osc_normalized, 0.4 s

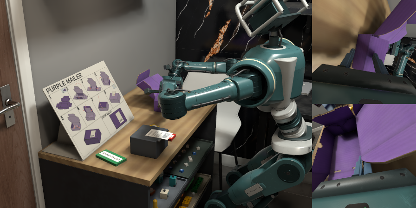R 558 -71 802, -11 81 -58, 99 10 -4, 3. L 474 99 844, 43 -63 -65, 8 -69 72, 54. Base. Camera -313 1514 1489, 47 -80 -37, -86 -51 -1

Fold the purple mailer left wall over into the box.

[0.000, 0.000, 0.000, 0.000, 0.000, 0.000, 1.00, 0.035, -0.125, -0.016, 0.199, -0.018, 0.024, 0.16, 0.000, 0.000, 0.000]
